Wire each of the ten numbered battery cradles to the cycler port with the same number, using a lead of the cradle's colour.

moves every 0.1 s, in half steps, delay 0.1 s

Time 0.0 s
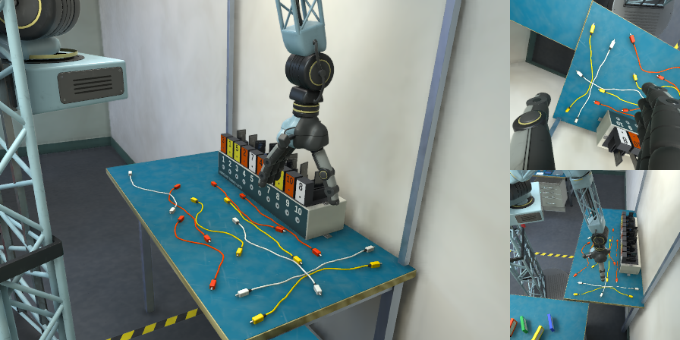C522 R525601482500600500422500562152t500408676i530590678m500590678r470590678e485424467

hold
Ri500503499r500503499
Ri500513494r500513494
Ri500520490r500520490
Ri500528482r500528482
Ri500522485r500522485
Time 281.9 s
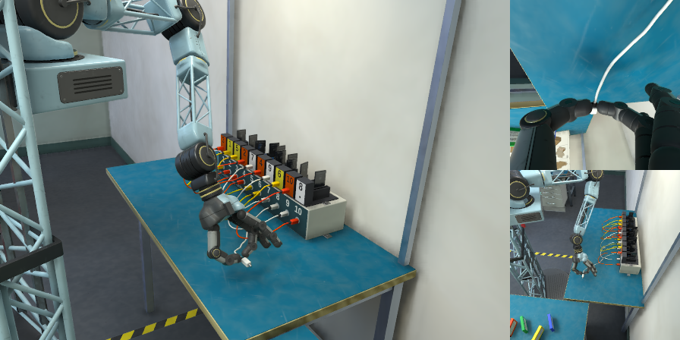C522 R490653480547583470576480562006t500484658i530595676m500513660r470595676e439511579

R500484513501462498500t500506496m500491495
R501484516501460498500t500507496m500490494e457544511
R501484518502460497500t500506496m500491495
R502486521502462497500t500507496m500490494
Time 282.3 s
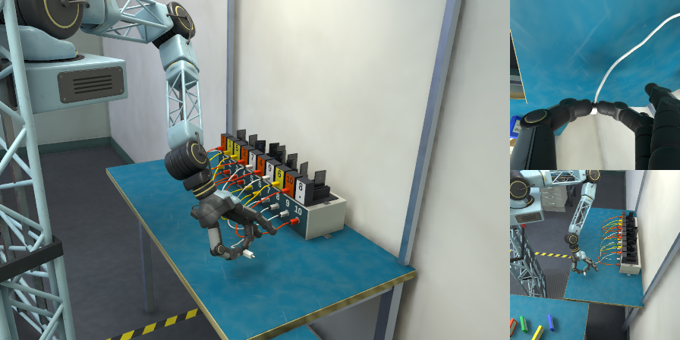C522 R491649484554583485555478580006t500484658i530595676m500513660r470595676e431518582

R506488525504462498500m500489494
R510490530504462498500t500508495m500487493
R510490533503460500500m500489494
R513490537503460500500m500487493e474542498
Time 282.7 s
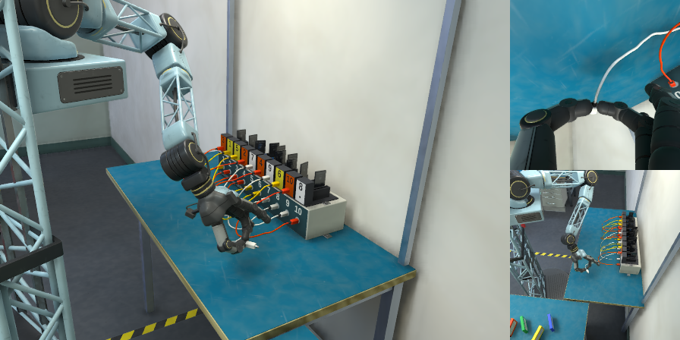C522 R492647490557582502532476592006t500484658i530594676m500513660r470595676e425526582

R515494544504460498500e477540498
R519496549504462498500e481536496
R521498556504462498500e485530496
R525498561503460500500t500507496m500489494e485528496
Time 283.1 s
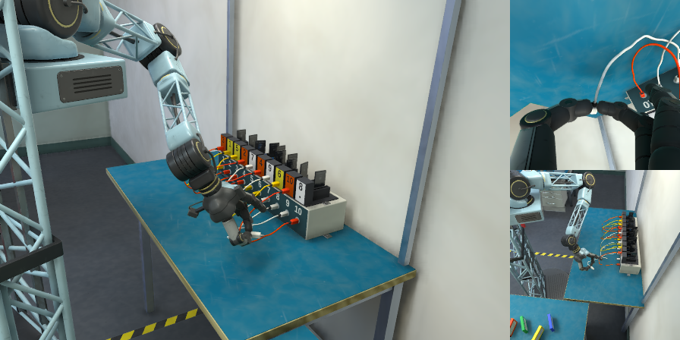C522 R495645500554582519505474597006t500484658i530594676m500513660r470595676e420534582

R528500563503460500500t500508495m500488493e489526494
R529498564504462501500e493526492
R533498567504462501500t500506496m500491495r500499500
R536496569504462501500t500507496m500490495
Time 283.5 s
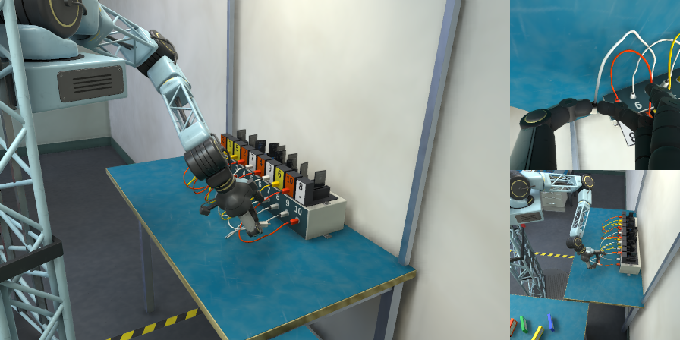C522 R500645513547581535479472594006t500484658i530594676m500513660r470594676e418539581

R542494571504462501500t500506496m500491495
R547492570504462501500t500505497m500492496e510522490
R548494566503466500500t500506496m500491495r500501500
R544494558503472500500t500507496m500490495
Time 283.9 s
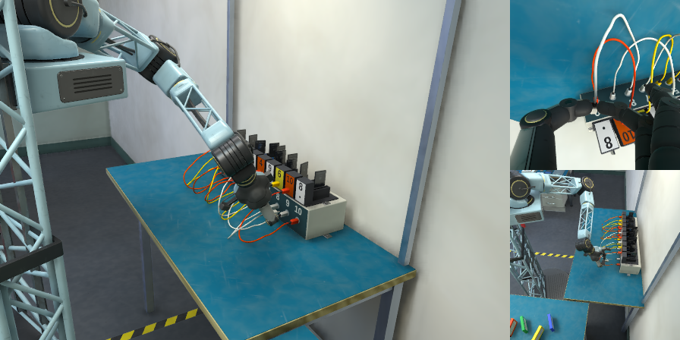C522 R509644528535581547455470584006t500484658i530594676m500513660r470593676e419542580

R538500543503482500500t500506496m500491495
R531508526502490501500t500504497m500494497
R518508513
hold
